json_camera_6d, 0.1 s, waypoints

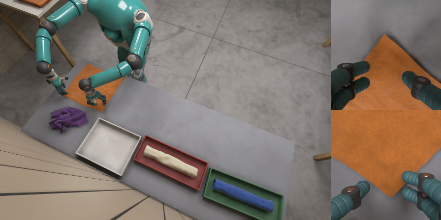R -713 -146 1219, -2 41 91, 35 86 -38, 40, tips 0 -29 146, 12 28 147, -12 28 146. L -455 -45 1182, -3 41 91, -94 29 -16, 40, tips 0 29 145, 12 -28 146, -12 -28 147. Base. Camera 1116, 2 -42 -91
{"right": {"position": [-0.713, -0.146, 1.219], "rotation": [0.938, -0.308, 0.160, 0.346, 0.856, -0.383], "gripper": 0.040, "thumb": [0.000, -0.029, 0.146], "index": [0.012, 0.028, 0.147], "middle": [-0.012, 0.028, 0.146]}, "left": {"position": [-0.455, -0.045, 1.182], "rotation": [0.332, 0.863, -0.381, -0.943, 0.292, -0.160], "gripper": 0.040, "thumb": [0.000, 0.029, 0.145], "index": [0.012, -0.028, 0.146], "middle": [-0.012, -0.028, 0.147]}, "base": [0.000, 0.000, 0.000]}

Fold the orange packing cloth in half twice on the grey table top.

{"right": {"position": [-0.712, -0.141, 1.222], "rotation": [0.936, -0.312, 0.166, 0.352, 0.855, -0.380], "gripper": 0.041, "thumb": [0.000, -0.029, 0.146], "index": [0.012, 0.028, 0.147], "middle": [-0.012, 0.028, 0.146]}, "left": {"position": [-0.451, -0.041, 1.190], "rotation": [0.343, 0.857, -0.385, -0.939, 0.303, -0.161], "gripper": 0.040, "thumb": [0.000, 0.030, 0.145], "index": [0.012, -0.028, 0.146], "middle": [-0.012, -0.028, 0.146]}, "base": [0.000, 0.000, 0.000]}
